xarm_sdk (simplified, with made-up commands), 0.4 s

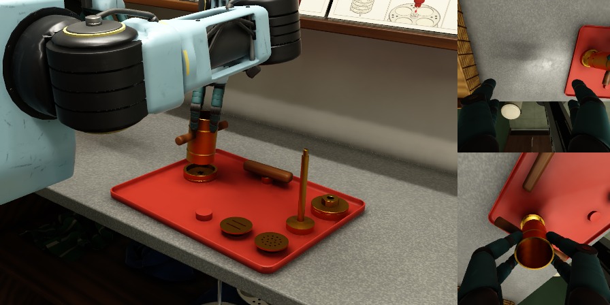R 527 12 127, -7 9 -99, -82 -58 0, 33, tips 20 -23 129, 19 26 130, -19 29 131, -19 -27 131. L 489 251 234, 0 0 -100, 0 -100 0, 112, tips 19 66 131, 19 -66 131, -19 -66 131, -19 66 131. Camera -294 -685 502, 73 57 -38, 62 -79 2
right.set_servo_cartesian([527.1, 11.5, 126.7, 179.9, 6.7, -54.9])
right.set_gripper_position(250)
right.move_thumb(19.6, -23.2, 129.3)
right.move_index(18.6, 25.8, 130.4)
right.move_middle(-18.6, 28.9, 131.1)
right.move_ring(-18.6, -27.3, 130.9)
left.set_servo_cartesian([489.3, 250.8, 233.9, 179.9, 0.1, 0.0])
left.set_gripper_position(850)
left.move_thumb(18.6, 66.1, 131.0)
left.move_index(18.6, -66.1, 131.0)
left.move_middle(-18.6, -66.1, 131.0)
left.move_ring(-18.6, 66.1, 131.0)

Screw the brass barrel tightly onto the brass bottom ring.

right.set_servo_cartesian([526.9, 15.5, 117.9, 180.4, 6.9, -52.0])
right.set_gripper_position(138)
right.move_thumb(18.0, 8.2, 113.8)
right.move_index(18.6, -23.8, 97.4)
right.move_middle(-18.6, -23.1, 97.1)
right.move_ring(-18.6, 23.7, 96.8)
left.set_servo_cartesian([489.0, 250.2, 234.2, 179.9, 0.1, 0.1])
